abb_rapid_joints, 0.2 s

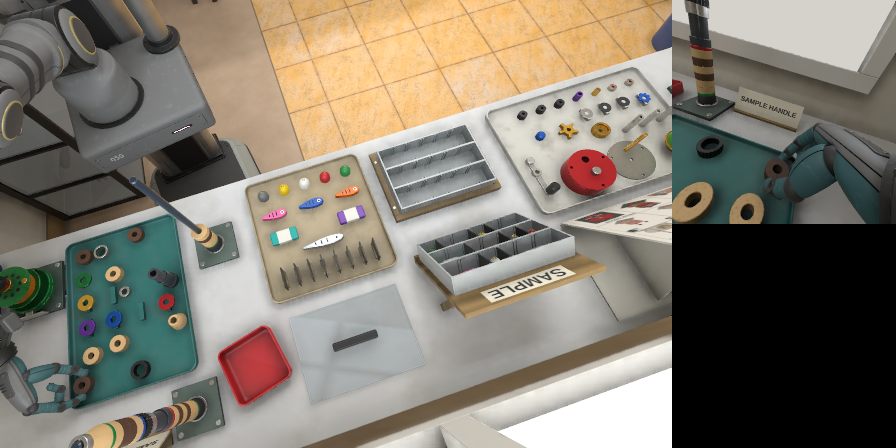R joints 12 61 -36 71 92 54 -56, 614 -212 784, 15 47 -87, 95 -30 0, 14, tips 13 21 105, 13 59 105, 6 36 61. Torso joints 446. Base. Camera 792 238 1419, -34 11 -93, 46 89 -6
MoveAbsJ [11.7,60.6,-36.4,70.9,92.3,54.4,-56.3], vmax, fine, tool0;
g_MoveTo 14.0;
Set_thumb [13.0,20.8,104.7];
Set_index [12.8,58.6,105.3];
Set_middle [5.6,36.2,60.8];
Set_torso [446.1];
Set_base [0.0,0.0,0.0];

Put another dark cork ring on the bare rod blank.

MoveAbsJ [9.1,54.5,-38.1,74.7,88.6,56.6,-54.7], vmax, fine, tool0;
g_MoveTo 0.0;
Set_thumb [13.0,32.8,101.7];
Set_index [13.8,46.6,102.3];
Set_middle [5.6,36.2,57.8];
